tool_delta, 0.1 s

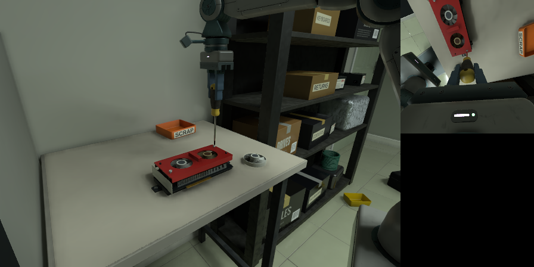R 45 110 620, 1 100 -1, -43 1 90, 31. Base. Camera 332, 0 35 94, 100 0 0

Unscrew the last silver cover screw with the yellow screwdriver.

R500500499500500556470 B500500500
